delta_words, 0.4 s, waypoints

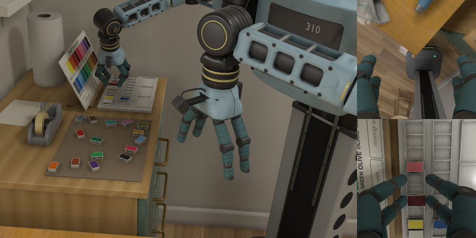R -181 593 1286, 2 95 30, 100 -1 -5, 25, tips 19 -21 131, 19 21 131, -19 21 131, -19 -21 131. L 84 419 631, 0 100 0, -59 0 81, 112, tips 19 66 131, 19 -66 131, -19 -66 131, -19 66 131. Base. Camera 1446, 3 49 87, 100 -6 0

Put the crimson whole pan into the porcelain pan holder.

R left 2 down 6 away 11 tipaway 0 open 1t500501500i500500500m500494500r500506500 L right 0 tipaway 0 B500500500
